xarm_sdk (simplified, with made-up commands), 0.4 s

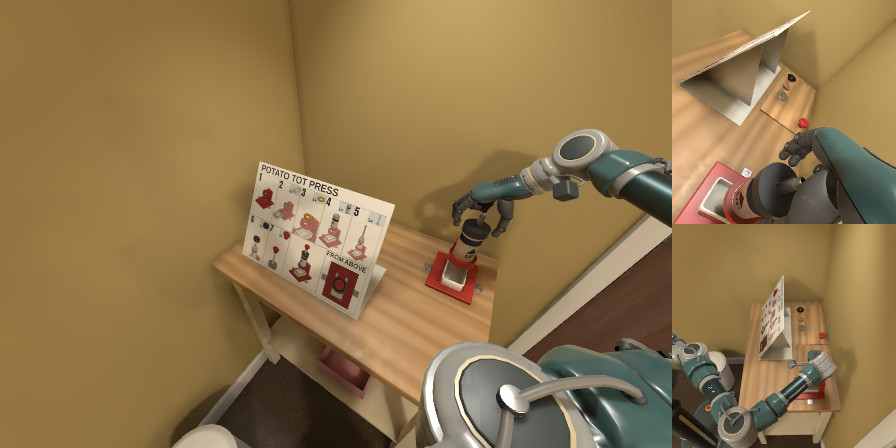R 199 -606 196, -1 0 -100, 98 22 -1, 68, tips 15 5 124, 23 88 125, 6 89 126, -10 40 66, -21 39 60. Base. Camera 112 -65 562, 57 -52 -64, -68 -73 0
arm.set_servo_cartesian([199.0, -605.8, 196.2, -179.5, -0.3, 102.4])
arm.set_gripper_position(606)
arm.move_thumb(14.8, 4.9, 124.2)
arm.move_index(23.2, 88.3, 125.5)
arm.move_middle(5.9, 88.5, 125.6)
arm.move_ring(-9.7, 40.4, 66.1)
arm.move_little(-21.1, 39.0, 59.6)
base.move(0.0, 0.0, 0.0)

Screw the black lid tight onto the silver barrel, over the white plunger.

arm.set_servo_cartesian([198.7, -604.8, 196.8, -179.2, -0.2, 108.3])
arm.set_gripper_position(609)
arm.move_thumb(15.0, 5.2, 124.2)
arm.move_index(23.2, 88.5, 125.5)
arm.move_middle(5.9, 88.4, 125.6)
arm.move_ring(-9.8, 40.6, 66.4)
arm.move_little(-20.9, 38.9, 59.7)
base.move(-0.1, 0.0, 0.0)
